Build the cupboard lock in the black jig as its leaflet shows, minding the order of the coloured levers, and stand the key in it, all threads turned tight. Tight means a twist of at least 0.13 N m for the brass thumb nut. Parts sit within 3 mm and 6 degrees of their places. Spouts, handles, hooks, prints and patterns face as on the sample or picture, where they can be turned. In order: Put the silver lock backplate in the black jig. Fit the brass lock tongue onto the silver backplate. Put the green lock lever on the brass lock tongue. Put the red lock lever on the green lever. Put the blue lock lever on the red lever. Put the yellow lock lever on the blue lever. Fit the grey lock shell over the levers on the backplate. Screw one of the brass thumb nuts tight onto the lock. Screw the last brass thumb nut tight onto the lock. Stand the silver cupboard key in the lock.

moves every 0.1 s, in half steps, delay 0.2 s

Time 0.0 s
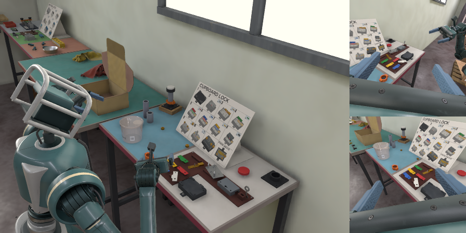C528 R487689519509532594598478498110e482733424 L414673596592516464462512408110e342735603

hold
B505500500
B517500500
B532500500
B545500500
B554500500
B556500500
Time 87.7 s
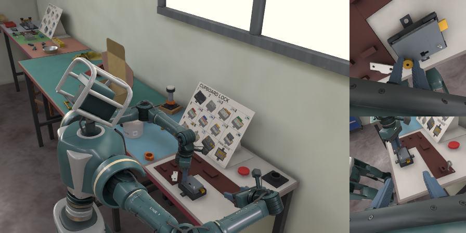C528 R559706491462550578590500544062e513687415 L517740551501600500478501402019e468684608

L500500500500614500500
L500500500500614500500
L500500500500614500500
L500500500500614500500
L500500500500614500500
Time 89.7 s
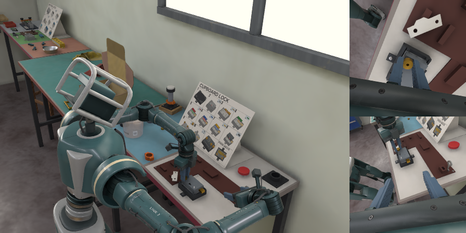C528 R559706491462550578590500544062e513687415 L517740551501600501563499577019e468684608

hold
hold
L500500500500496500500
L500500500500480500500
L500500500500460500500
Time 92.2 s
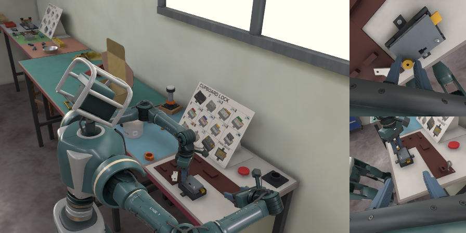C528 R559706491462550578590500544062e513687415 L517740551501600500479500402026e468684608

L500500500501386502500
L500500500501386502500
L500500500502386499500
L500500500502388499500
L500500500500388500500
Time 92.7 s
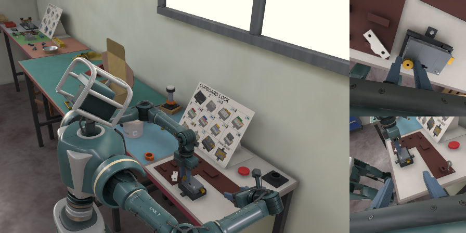C528 R559706491462550578590500544062e513687415 L517740551500600500575500433026e468684608

L500500500500392500500
L500500500500414500500
L500500500500444500491e501506502
L500500500500472500500
L500502500500490500500
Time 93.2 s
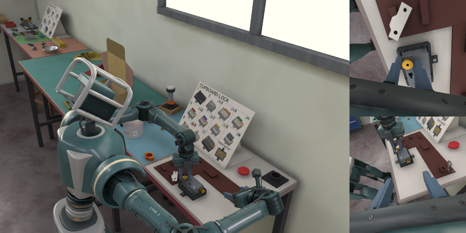C528 R559706491462550578590500544062e513687415 L517740551501600501597499523026e468684608

hold
L500500500500504500500
R500502500 L500500500500518500500
L500500500500540500500
L500500500500572500500
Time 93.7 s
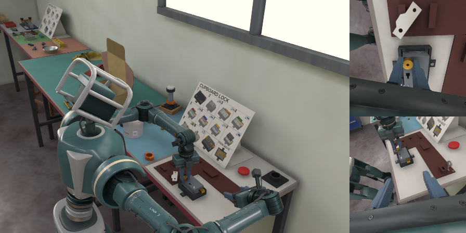C528 R559706491462550578590500544062e513688415 L517740551501600501594499534019e468685608

L500500500500598500500
L500500500500610500500
L500500500500614500500
L500500500500614500500
L500500500500614500500
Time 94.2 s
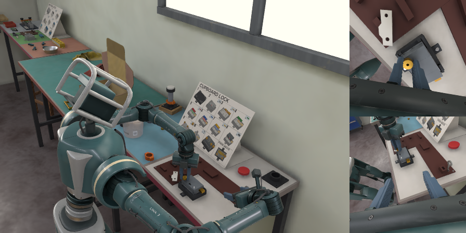C528 R559706491462550578590500544062e513688415 L517740551501600501594499467019e468685608

L500500500500614500500
L500500500500614500500
L500500500500614500500
L500500500500614500500
L500500500500614500500
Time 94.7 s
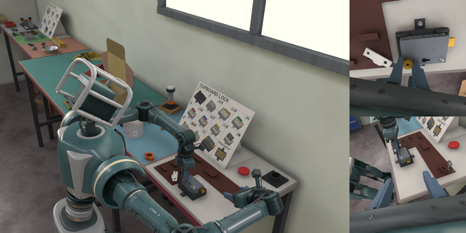C528 R559706491462550578590500544062e513688415 L517740551501600501518500402019e468685608

L500500500500612500500
L500502500500614500500
L500502500500614500500
L500502500500614500500
L500502500500614500500
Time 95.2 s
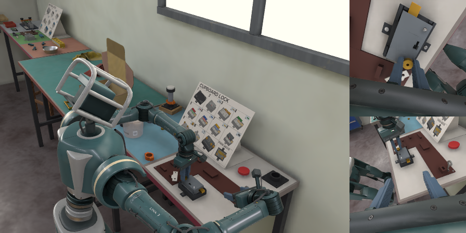C528 R559706491462550578590500544062e513688415 L517740550501600500425501434019e468685608

L501502502500614500500
L501502502500614500500
L501502502500614500500
L501502502500614500500
L501502502500614500500
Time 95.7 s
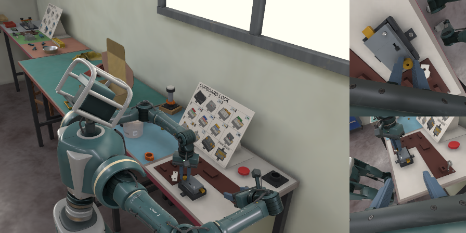C528 R559706491462550578590500544062e513688415 L517740550501600501406500533019e468685608

L500502500500612500500
L500502500500614500500
L500502500500614500500
L500502500500612500500
L500502500500608500500
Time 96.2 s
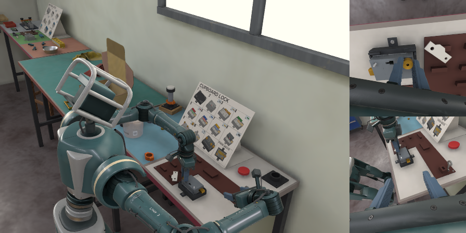C528 R559706491462550578590500544062e513688415 L517740551501600501481500598019e468685608

L500502500500586500500
L500502500500558500500
L500502500500530500500
hold
hold
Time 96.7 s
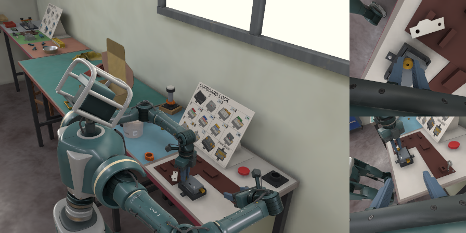C528 R559706491462550578590500544062e513688415 L517740551501600501560499580019e468685608

L500502500500500500508
hold
hold
L500500500500498500500
L500498500500496500500
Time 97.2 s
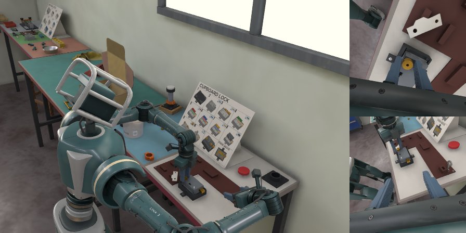C528 R559706491462550578590500544062e513688415 L517741551501600501564499577027e468685608

L500498500500480500500
L500500500500458500500
L500500500500426500500
L500500500500400500500
L500500500500388500500
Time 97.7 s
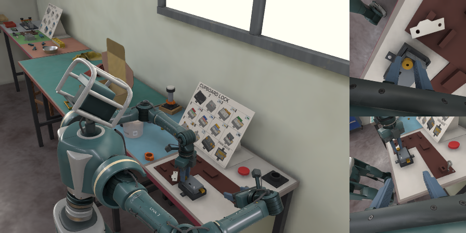C528 R559706491462550578590500544062e513688415 L517741551501600501552499586027e468685608

L500500500500384500500
L500500500500382500500
L500500500500382500500
L500500500500382500500
L500500500500382500500
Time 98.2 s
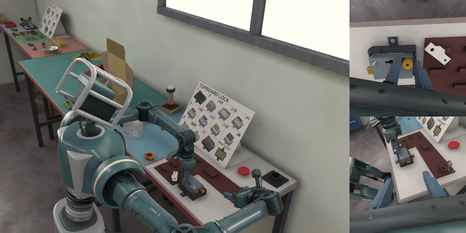C528 R559706491462550578590500544062e513688415 L517741551501600501456500590027e468685608

L500500500500382500500
L500500500500384500500
L500500500500384500500
L500500500500382500500
L500500500500382500500
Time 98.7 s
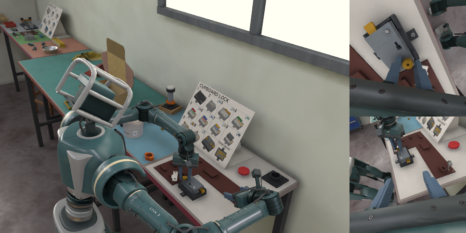C528 R559706491462550578590500544062e513688415 L517741551501600501400501504027e468685608

L500500500500384500500
L500500500500382500500
L500500500500382500500
L500500500500382500500
L500500500500382500500
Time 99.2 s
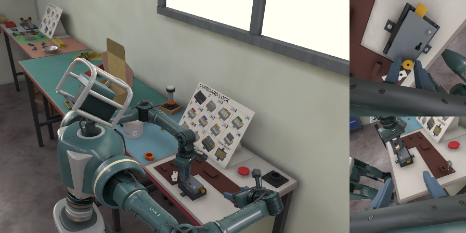C528 R559706491462550578590500544062e513688415 L517741551501600500449501414027e468685608

L500500500501384502500
L500500500501388502500
L499500498500414500500
L500500500500440500486
L500500500500470500500
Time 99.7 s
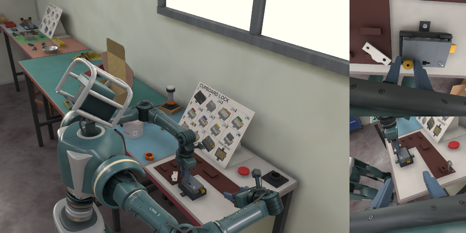C528 R559706491462550578590500544062e513688415 L517741551500600500551500414027e468685608

hold
hold
L500500500500504500500
L500500500500516500500
L500500500500536500500
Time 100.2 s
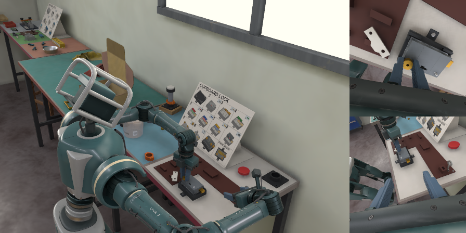C528 R559706491462550578590500544062e513688415 L517741551501600500573500431018e468685608

L500500500500564500500
L500500500500588500500
L500500500500600500500
L500500500500604500500
L500500500500602500500
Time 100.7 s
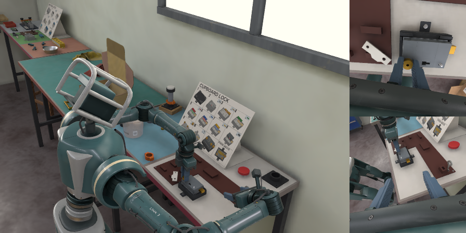C528 R559706491462550578590500544062e513688415 L517741551500600500536500407018e468685608

L500500500500604500500
L500502500500604500500
L500502500500602500500
L500502500498602501500
L500502500498600501500
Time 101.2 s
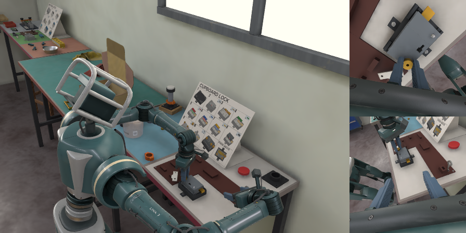C528 R559706491462550578590500544062e513688415 L517741551500600501445501417018e468685608

L500502500500578500500
L500502500500552500500
L501502502498526501500
hold
L501502502500502500500
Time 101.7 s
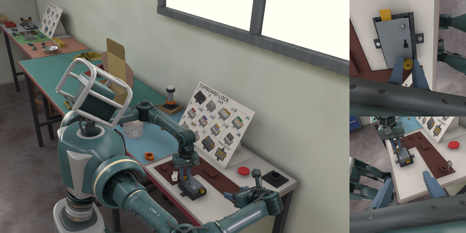C528 R559706491462550578590500544062e513688415 L517741550501600501403501478018e468685608

hold
L501500502500502500500
L500500500500518500500
L500500500500538500500
L500500500500566500500
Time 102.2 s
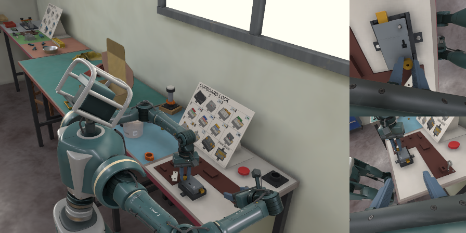C528 R559706491462550578590500544062e513688415 L517741550500600500401500483018e468685608

L500500500500586500500
L500500500500578500500
L500500500500556500500
L500500500500532500500
hold
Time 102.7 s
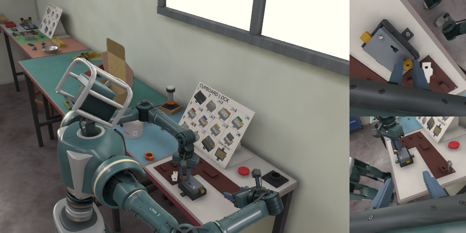C528 R559706491462550578590500544062e513688415 L517741551500600501409500541018e468685608

hold
L500500500500502500510
L500500500500502500509
hold
hold
